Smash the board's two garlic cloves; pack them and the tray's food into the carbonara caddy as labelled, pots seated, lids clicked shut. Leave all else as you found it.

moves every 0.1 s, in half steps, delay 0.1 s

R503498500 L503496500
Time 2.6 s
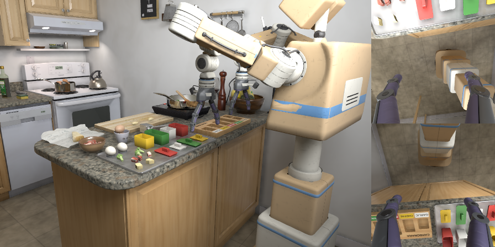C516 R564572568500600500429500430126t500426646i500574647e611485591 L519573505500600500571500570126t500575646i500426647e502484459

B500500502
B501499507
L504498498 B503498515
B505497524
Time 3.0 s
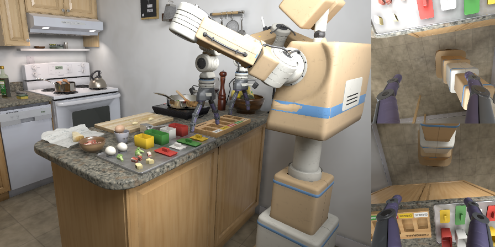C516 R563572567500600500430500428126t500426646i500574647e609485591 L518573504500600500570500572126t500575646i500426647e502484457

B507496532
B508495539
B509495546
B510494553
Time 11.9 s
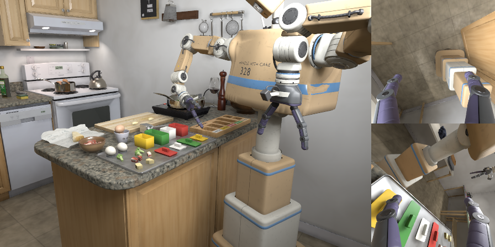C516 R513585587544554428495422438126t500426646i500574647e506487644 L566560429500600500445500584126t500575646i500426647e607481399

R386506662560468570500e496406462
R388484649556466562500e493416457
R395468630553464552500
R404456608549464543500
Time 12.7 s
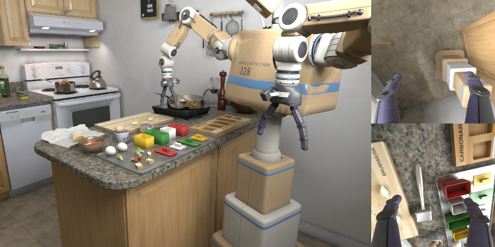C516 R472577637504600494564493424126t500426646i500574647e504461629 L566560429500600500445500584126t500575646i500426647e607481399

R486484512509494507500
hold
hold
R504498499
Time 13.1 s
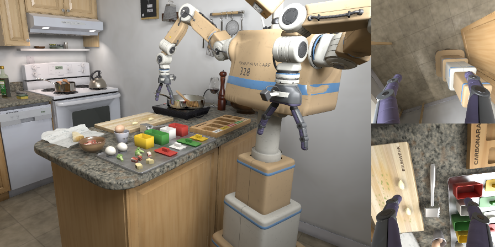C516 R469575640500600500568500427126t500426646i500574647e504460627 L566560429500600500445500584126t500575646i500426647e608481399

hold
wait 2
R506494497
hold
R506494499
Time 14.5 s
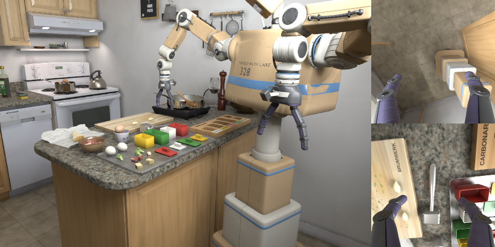C516 R469586640500600500570500428104t500439646i500560647e500469631 L566560429500600500445500584126t500575646i500426647e608481399

R502548502500498500500t500505500i500489500
R502542502t500506500i500489500
R502524502500498502500t500507500i500489500
Rt500508500i500489500
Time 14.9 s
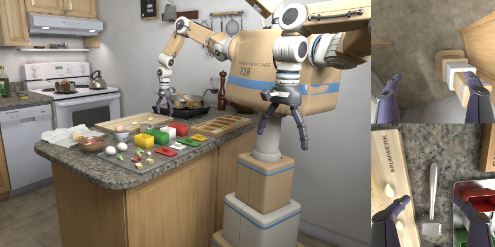C516 R468596641500600500570499429084t500446646i500547647e498477633 L566560429500600500445500584126t500575646i500426647e608481399

Rt500508500i500489500
R504496499500500500500t500508500i500488500
R502496500t500508500i500495500
Rt500508500i500495500
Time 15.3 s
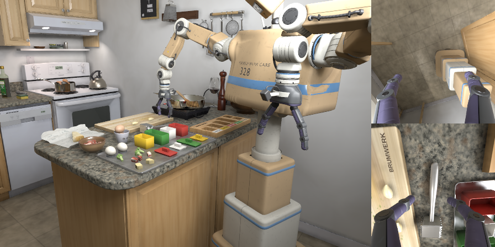C516 R469596641500600500571500429061t500456646i500534647e498477633 L566560429500600500445500584126t500575646i500426647e608481399

Rt500511500i500497500
Rt500502499i500495499
Rt500510498i500481495
R504498499t500506500i500498500
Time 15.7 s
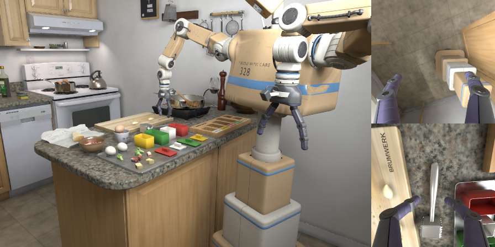C516 R468596641500600500571500429049t500464646i500530647e498477633 L566560429500600500445500584126t500575646i500426647e608481399

R504506499495500507500t500505500
R504516499488500512500t500502501
R506526501481500519500
R507530503477502524500
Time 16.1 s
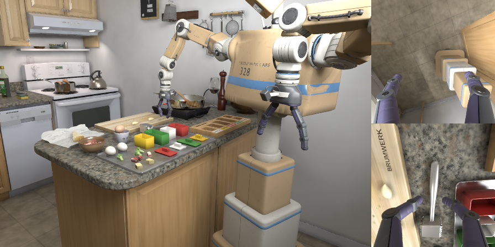C516 R468599641495600494571500429040t500471646i500528647e500479637 L566560429500600500445500584126t500575646i500426647e608481399

R507534503476502526500
R506534501476502526500
R506534501476502526500
R506534501478502526500
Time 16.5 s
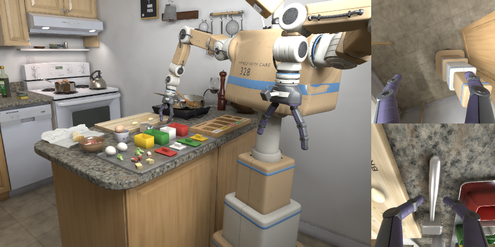C516 R468605641479596479570500428040t500471646i500528647e504486642 L566560429500600500445500584126t500575646i500426647e608481399

R504528501481502521500
R504524499484500517500
R504522499491500509500
R504522497497500505500
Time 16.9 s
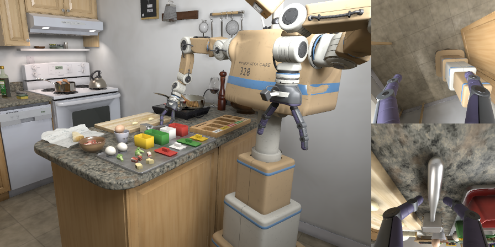C516 R469613641465587466569500428040t500471646i500528647e506500646 L566560429500600500445500584126t500575646i500426647e608481399

R504514499
R504508499t500499500
hold
hold
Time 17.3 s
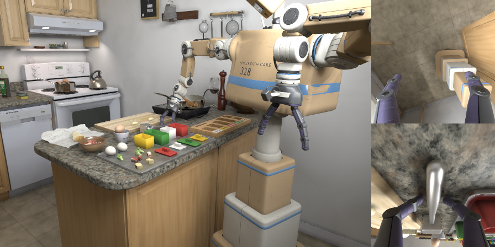C516 R469614641464586465569500428040t500471646i500528646e506502646 L566561429500600500445500584126t500575646i500426647e607481399

hold
R502498500t500504500i500496500
R502490500
R502488500t500505500i500496500
Rt500505500i500496500
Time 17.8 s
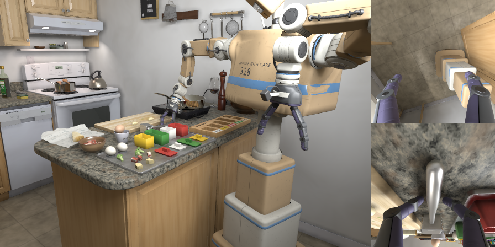C516 R468613641464587465569500428034t500474646i500525646e506500646 L566560429500600500445500584126t500575646i500426647e607481399

Rt500504500i500496500
Rt500505500i500496500
Rt500505500i500496500
Ri500496500
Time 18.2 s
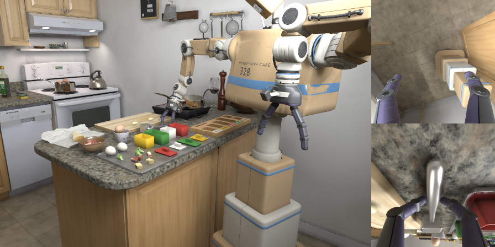C516 R469613641464587465569500428026t500479646i500522646e506500646 L566560429500600500445500584126t500575646i500426647e608481399

Rt500505500i500496500
Rt500501500i500499500
Rt500505498i500493497
Rt500509496i500485494
Rt500513494i500481492
R502494500t500512495i500482493
R499474496502500500500i500482493
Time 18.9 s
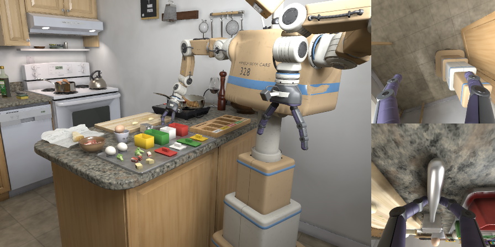C516 R469613641464587465569500428018t500484645i500518646e506500646 L566560429500600500445500584126t500575646i500426647e608481399

R497450492502500498500
R488426486503500495500
R482414478505500495500
R473408470507500493500
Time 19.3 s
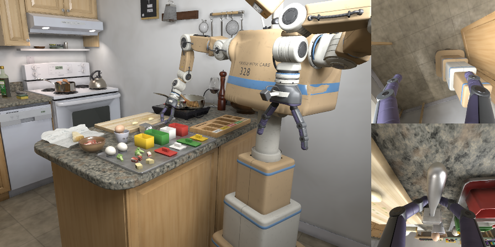C516 R466602639466588467569500428018t500484645i500518646e505486643 L566560429500600500445500584126t500575646i500426647e608481399

R466414465507500493500
R457420458507500493500
R454430455505498493500e488444459
R461448458503498493500
